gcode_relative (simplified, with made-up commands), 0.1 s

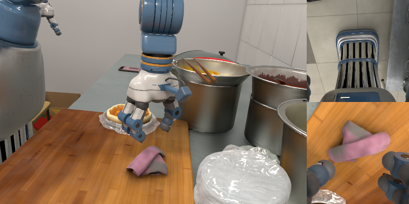R -276 -581 127, 0 0 -100, -65 76 0, 50, tips 0 -37 116, 16 36 117, -15 36 117. L 447 -21 211, 0 0 -100, 0 -100 0, 115, tips 0 72 116, 15 -71 117, -15 -71 117. Camera -788 -607 360, 94 5 -34, 8 -99 8

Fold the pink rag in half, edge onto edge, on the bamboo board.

T1 G91 G1 X-0.3 Y-1.7 Z-3.3 A0.0 B0.0 C-9.8 S50.4
